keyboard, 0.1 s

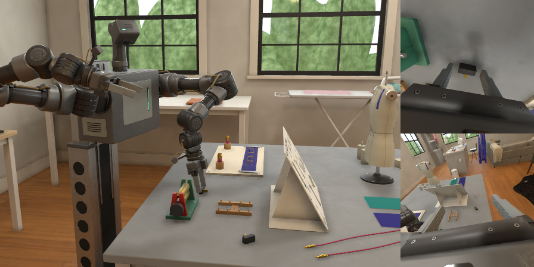R -195 136 1184, 95 32 -4, -3 -2 -100, 110. L 0 579 1572, 20 98 -5, 27 0 96, 62. Camera 1326, 0 22 98, 100 1 0

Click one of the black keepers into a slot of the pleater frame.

L> f1
